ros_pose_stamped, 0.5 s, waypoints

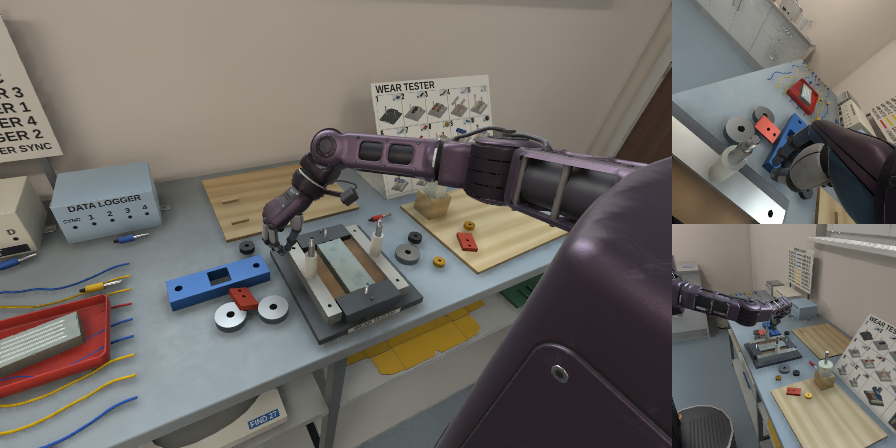R 546 -1 79, 1 0 -100, -4 100 0, 0, tips 13 33 104, 20 46 105, 5 45 105, -9 34 56, -18 33 50. Base. Camera 82 154 514, 69 -39 -61, -44 -90 7
pose: {position: {x: 0.5455, y: -0.0008, z: 0.0788}, orientation: {x: -0.022, y: 1.000, z: 0.001, w: 0.003}}
gripper: {position: 0.0000}
thumb: {thumb_x: 0.0129, thumb_y: 0.0331, thumb_z: 0.1043}
index: {index_x: 0.0195, index_y: 0.0458, index_z: 0.1050}
middle: {middle_x: 0.0052, middle_y: 0.0453, middle_z: 0.1051}
ring: {ring_x: -0.0086, ring_y: 0.0336, ring_z: 0.0558}
little: {little_x: -0.0182, little_y: 0.0330, little_z: 0.0503}
base: {forward: 0.0000, left: 0.0000, turn_left: 0.000}

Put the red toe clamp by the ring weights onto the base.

pose: {position: {x: 0.4951, y: 0.1008, z: 0.0471}, orientation: {x: 0.259, y: 0.966, z: 0.001, w: 0.002}}
gripper: {position: 0.0675}
thumb: {thumb_x: 0.0128, thumb_y: -0.0008, thumb_z: 0.1045}
index: {index_x: 0.0198, index_y: 0.0792, index_z: 0.1055}
middle: {middle_x: 0.0053, middle_y: 0.0795, middle_z: 0.1053}
ring: {ring_x: -0.0087, ring_y: 0.0337, ring_z: 0.0560}
little: {little_x: -0.0180, little_y: 0.0331, little_z: 0.0504}
base: {forward: 0.0000, left: -0.0001, turn_left: 0.000}
